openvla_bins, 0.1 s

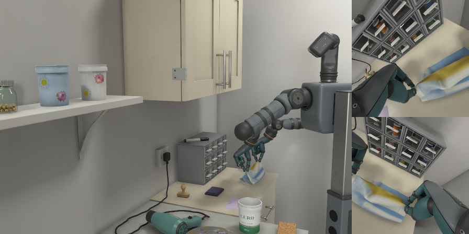R 452 238 1986, -3 100 -7, -87 1 49, 0, tips 15 34 124, 19 47 124, 6 45 62, -10 43 56, -22 42 51. L 351 268 1825, 21 98 0, 89 -19 -42, 0, tips 16 -35 124, 17 -50 125, 6 -45 63, -10 -43 56, -22 -42 51. Camera 621, -1 -99 -15

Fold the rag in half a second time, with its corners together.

125 114 133 128 128 128 0 128 128 128 128 128 128 128 128 128 128 128 128 128 128 128 125 114 133 129 129 127 0 128 128 128 128 128 128 128 128 128 128 128 128 128 128 128
